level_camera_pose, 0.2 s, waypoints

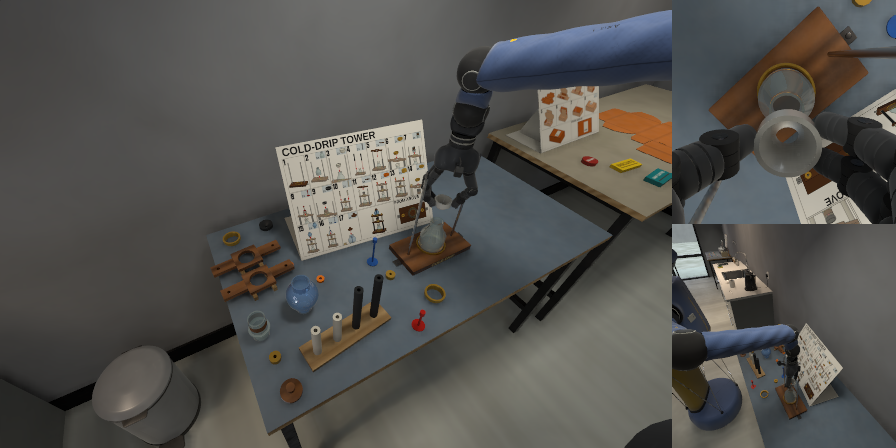R 313 565 699, 0 100 -2, -95 1 30, 41, tips 0 -31 176, 15 32 177, -15 33 178. Base. Head -10 43. Camera 774, 0 69 73, 100 0 0
R578641425500600498405501530041t500500500i500500500m500500500 B500500500 E500500

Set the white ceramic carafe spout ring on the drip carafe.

R578650425500600499405500530027t500510497i500493498m500492498
